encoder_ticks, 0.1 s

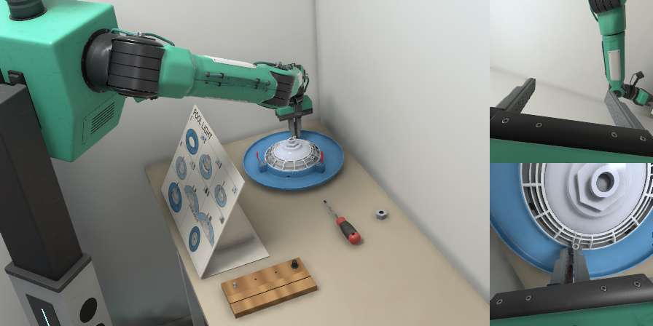R joints 58 23 -81 43 73 -66 -23, 715 -283 48, 0 0 -100, -71 71 0, 8. L joints -13 6 -31 129 68 -23 29, 412 -59 407, 57 -78 27, 14 -23 -96, 110. Torso joints 897. Base. Camera -864 -1083 1202, 69 44 -58, 47 -88 -10
2713,2311,1123,2540,2874,1296,1783,8,1898,2116,1690,3520,2825,1784,2375,110,897,0,0,2048

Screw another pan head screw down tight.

2710,2310,1126,2540,2870,1297,1971,8,1899,2120,1688,3517,2832,1789,2369,110,899,0,0,2048
